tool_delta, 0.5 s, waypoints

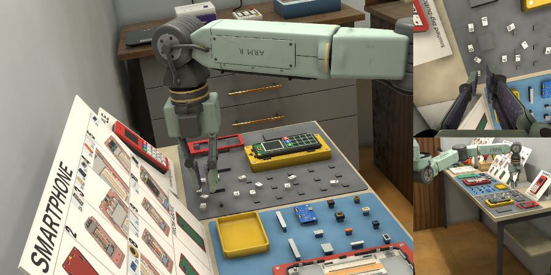R -67 442 852, 1 100 1, 99 -1 -12, 15. Base. Camera 1259, -6 39 92, 99 14 0

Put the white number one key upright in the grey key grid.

R490492520501499502500 B500500500
